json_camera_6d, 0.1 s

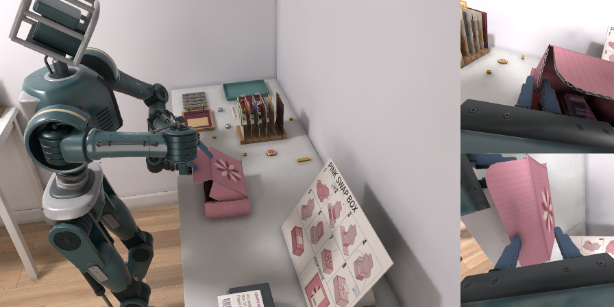R -97 24 1480, 62 62 49, 78 -56 -28, 60. L -71 28 1628, 99 -3 10, 10 53 -84, 16. Base. Camera 1027, -6 -83 -56
{"right": {"position": [-0.097, 0.024, 1.480], "rotation": [-0.097, -0.555, 0.826, 0.779, -0.559, -0.284], "gripper": 0.060}, "left": {"position": [-0.071, 0.028, 1.628], "rotation": [0.027, -0.845, -0.534, 0.098, 0.534, -0.840], "gripper": 0.016}, "base": [0.000, 0.000, 0.000]}

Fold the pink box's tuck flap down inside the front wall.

{"right": {"position": [-0.096, 0.024, 1.480], "rotation": [-0.097, -0.556, 0.825, 0.778, -0.559, -0.285], "gripper": 0.060}, "left": {"position": [-0.073, 0.027, 1.628], "rotation": [0.028, -0.846, -0.533, 0.097, 0.533, -0.841], "gripper": 0.017}, "base": [0.000, 0.000, 0.000]}
